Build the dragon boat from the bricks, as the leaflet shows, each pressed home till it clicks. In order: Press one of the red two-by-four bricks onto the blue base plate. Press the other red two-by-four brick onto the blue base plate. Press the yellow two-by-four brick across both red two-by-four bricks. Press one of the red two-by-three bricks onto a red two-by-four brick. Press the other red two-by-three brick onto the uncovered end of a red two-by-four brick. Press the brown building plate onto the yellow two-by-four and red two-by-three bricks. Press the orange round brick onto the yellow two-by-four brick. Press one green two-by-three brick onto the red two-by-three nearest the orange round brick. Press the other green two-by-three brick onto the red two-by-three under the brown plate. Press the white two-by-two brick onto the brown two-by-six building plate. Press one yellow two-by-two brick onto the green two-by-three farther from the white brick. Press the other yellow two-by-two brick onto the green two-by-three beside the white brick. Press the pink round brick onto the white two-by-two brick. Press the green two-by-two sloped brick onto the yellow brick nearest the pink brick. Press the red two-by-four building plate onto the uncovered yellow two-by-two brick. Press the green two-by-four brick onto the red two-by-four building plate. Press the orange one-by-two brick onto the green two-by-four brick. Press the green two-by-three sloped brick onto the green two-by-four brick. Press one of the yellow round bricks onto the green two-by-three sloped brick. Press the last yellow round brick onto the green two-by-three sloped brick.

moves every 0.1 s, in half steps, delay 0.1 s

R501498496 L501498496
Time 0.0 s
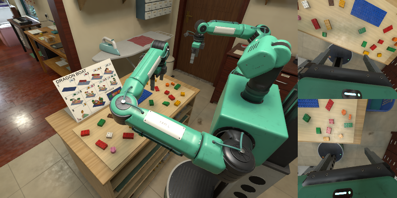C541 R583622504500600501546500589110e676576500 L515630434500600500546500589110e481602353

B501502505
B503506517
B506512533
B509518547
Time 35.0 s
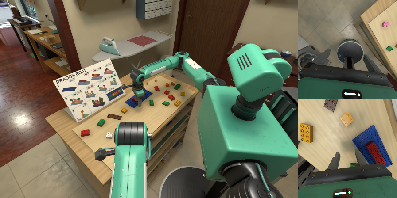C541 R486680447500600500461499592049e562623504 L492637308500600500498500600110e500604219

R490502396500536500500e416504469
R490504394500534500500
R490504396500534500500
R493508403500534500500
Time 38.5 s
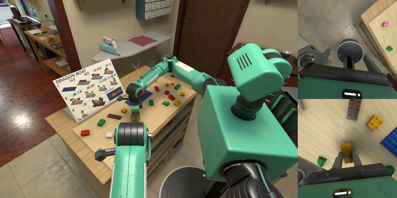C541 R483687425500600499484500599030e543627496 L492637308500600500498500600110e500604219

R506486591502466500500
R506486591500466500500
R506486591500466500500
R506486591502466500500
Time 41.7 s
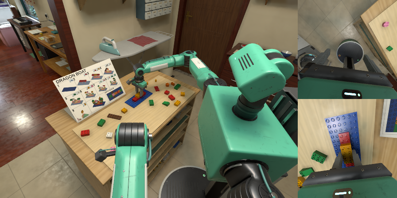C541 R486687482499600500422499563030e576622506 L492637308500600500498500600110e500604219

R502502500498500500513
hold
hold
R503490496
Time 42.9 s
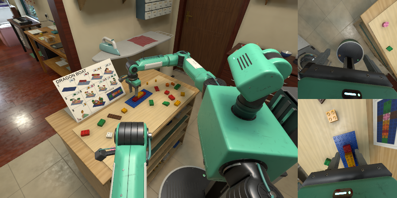C541 R475676469500600500429500570049e561622503 L492637308500600500498500600110e500604219

R435502418500516502500e407500463
R435502418500516502500e409506457
R432504419500516500500e410512452
R432504419500516500500e411510446
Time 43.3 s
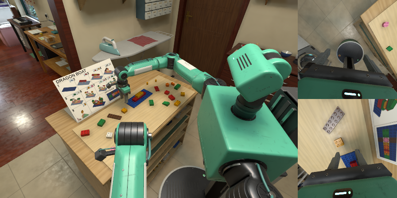C541 R460678451500600500438500579049e542623496 L492637308500600500498500600110e500604219

R434504420500516502500e416504443
R434504420500516502500
R434502420500516502500
R436502420502516502500
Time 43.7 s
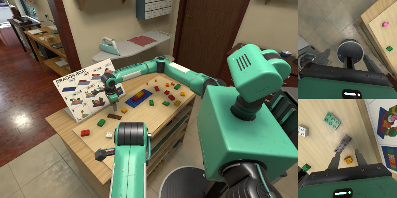C541 R444679433500600500449501586049e523624483 L492638308500600500498500600110e500604219

R434504420502516502500
R434504420500516502500
R434502420500516502500e436498412
R434502422500514502500
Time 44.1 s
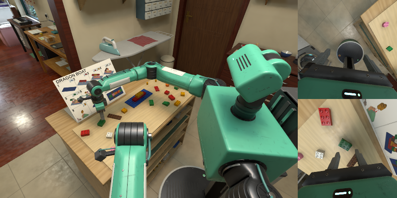C541 R429680415500600500460500592049e507626466 L492637308500600500498500600110e500604219

R434504422500514502500
R437510424500516500500
R457522449500512502500
R478530475500506502500
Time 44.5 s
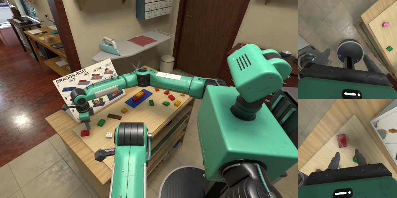C541 R414682398501600500471500596049e495626445 L492637308500600500498500600110e500604219

R493522495
R500510500
R504502501500500502500
hold
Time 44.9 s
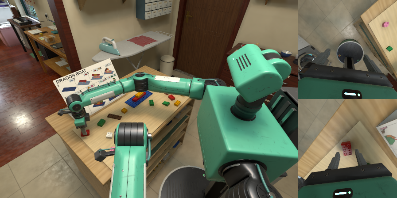C541 R411687394500600500474500597049e493629439 L492637308500600500498500600110e500604219

hold
R502498502
hold
R504506501
R504516501500502500500
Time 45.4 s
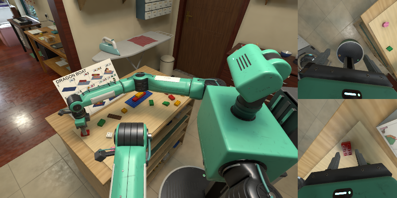C541 R411687394500600500474500597049e493629439 L492637308500600500498500600110e500604219

R504522501
R504524501
R504518501
R502510500
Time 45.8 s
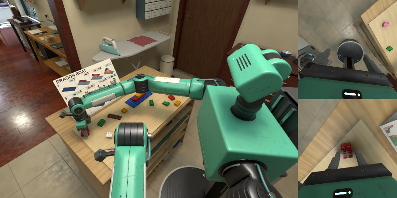C541 R411692394500600500475500597049e493631439 L492637308500600500498500600110e500604219

R502502500
hold
R502498500500500500471
hold
